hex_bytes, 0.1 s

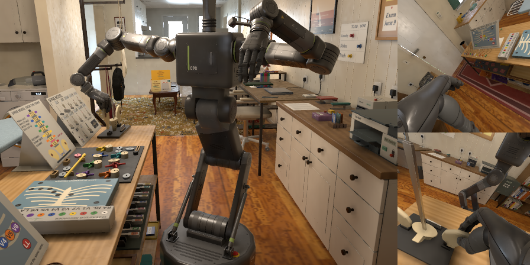R -524 368 1795, 4 95 32, 100 -2 -7, 4, tips 15 34 125, 23 53 126, 5 54 125, -10 43 56, -22 42 51. L 155 114 1043, 1 100 0, 44 0 90, 96, tips 15 12 123, 21 -106 124, 4 -106 125, -13 -107 122, -28 -104 102. Base. Camera 1297, 0 27 96, 100 2 0

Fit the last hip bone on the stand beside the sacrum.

82480B83E7EF801837FFF800800800800800800800800800800800800800800800800800800800800800000800800800800800800800800800800800800800800800800800800
